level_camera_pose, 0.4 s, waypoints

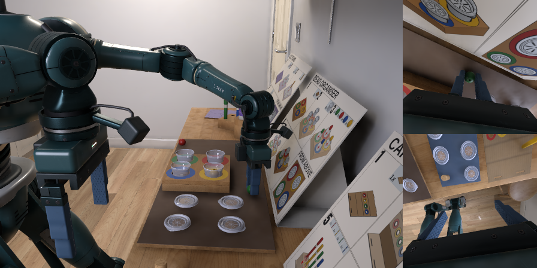R -155 261 406, 1 100 1, -7 1 -100, 110. L 125 413 782, -1 100 -1, 14 0 -99, 23. Base. Camera 1240, 0 33 94, 100 0 0
R461565352501600501493501400110 L531603445499600499514500401023 B500500500

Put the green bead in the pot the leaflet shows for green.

R461565352500600500493500400110 L531600446500600500514500401018
